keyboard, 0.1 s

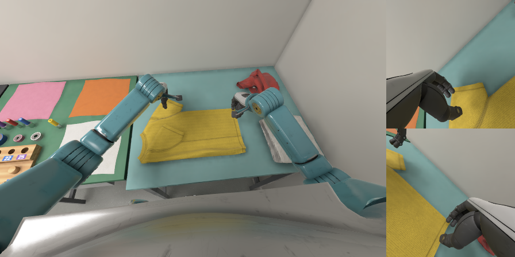R 190 528 390, -1 100 3, -9 -3 100, 30, tips 15 24 125, 21 69 125, 4 69 125. L -128 524 442, 0 100 2, 10 2 -99, 34, tips 15 -22 125, 21 -71 125, 4 -71 125. Base. Head -6 60. Camera 577, 0 87 50, 100 0 0

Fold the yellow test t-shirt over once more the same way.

R> f6 w5 L> d1 f7 w7 k1
